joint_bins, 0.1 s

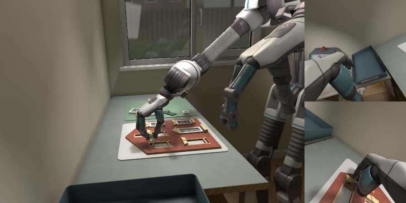R joints 52 17 -63 81 12 -75 66, 760 22 61, 3 0 -100, 99 -15 3, 11, tips 22 41 153, 30 72 155, 6 71 155. L joints 32 58 -15 102 52 -73 19, 674 484 286, 0 0 -100, -100 0 0, 119, tips 21 13 152, 30 -130 154, 6 -130 154. Torso joints 570. Base. Camera 977 780 418, -28 -92 -26, -95 30 -5

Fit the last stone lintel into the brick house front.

128 127 128 127 128 128 128 0 128 128 128 128 128 128 128 128 128 128 128 128 127 128 128 128 255 128 128 128 128 128 128 128 128 128 128 128 128 128
